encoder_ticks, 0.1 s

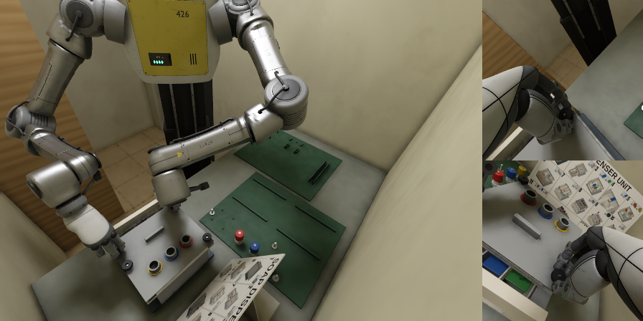R joints 16 41 -35 112 39 -61 6, 566 -211 131, 0 0 -100, 76 65 0, 15, tips 16 35 134, 27 68 135, 6 66 135, -11 44 65. L joints 72 22 -92 91 113 -62 -87, 451 -48 130, 0 0 -100, 93 38 0, 15, tips 16 -36 133, 26 -69 135, 5 -66 133, -11 -46 61. Torso joints 928. Base. Camera 923 49 752, -72 18 -67, 19 98 6
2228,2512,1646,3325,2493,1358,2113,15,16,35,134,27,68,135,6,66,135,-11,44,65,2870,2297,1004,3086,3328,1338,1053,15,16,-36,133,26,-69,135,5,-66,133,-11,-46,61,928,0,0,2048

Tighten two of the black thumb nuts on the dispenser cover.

2197,2460,1664,3340,2356,1307,2243,0,20,72,116,22,49,128,6,49,126,-11,45,62,2879,2257,1004,3044,3337,1249,946,0,20,-71,115,23,-49,128,6,-52,127,-11,-46,60,927,0,0,2048
